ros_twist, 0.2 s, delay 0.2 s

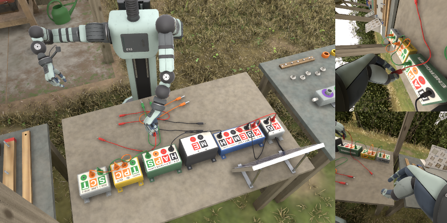R 350 -368 255, 5 53 -85, 99 -10 0, 14, tips 12 21 104, 13 58 105, 6 36 62, -8 34 55. L 630 86 188, 52 25 -81, -45 89 -2, 1, tips 13 -32 105, 13 -51 105, 6 -38 52, -9 -37 47. Base. Camera 1264 117 1238, -58 3 -81, 5 100 0

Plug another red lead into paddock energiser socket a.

right_twist: {linear: {x: 0.002, y: 0.000, z: 0.000}, angular: {x: 0.00, y: 0.00, z: 0.00}}
right_gripper: {position: 0.014}
right_thumb: {thumb_x: 0.000, thumb_y: 0.000, thumb_z: 0.000}
right_index: {index_x: 0.000, index_y: 0.000, index_z: 0.000}
right_middle: {middle_x: 0.000, middle_y: 0.000, middle_z: 0.000}
right_ring: {ring_x: 0.000, ring_y: 0.000, ring_z: 0.000}
left_twist: {linear: {x: 0.075, y: 0.057, z: -0.121}, angular: {x: 0.05, y: -0.09, z: -0.01}}
left_gripper: {position: 0.000}
left_thumb: {thumb_x: 0.000, thumb_y: 0.000, thumb_z: 0.000}
left_index: {index_x: 0.000, index_y: 0.000, index_z: 0.000}
left_middle: {middle_x: 0.000, middle_y: 0.000, middle_z: 0.000}
left_ring: {ring_x: 0.000, ring_y: 0.000, ring_z: 0.000}
cmd_vel: {linear: {x: 0.000, y: 0.000}, angular: {z: 0.00}}
